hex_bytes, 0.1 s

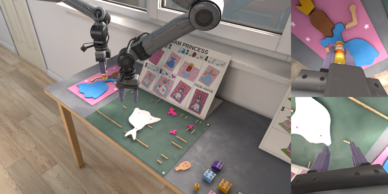R -76 618 807, 0 100 -1, -99 1 12, 53. L -227 598 1044, 0 100 0, -1 0 -100, 26. Base. Camera 1391, 0 60 80, 100 0 0

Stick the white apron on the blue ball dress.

92F7787F78007F98FE6E7800800800800800800D72800800800
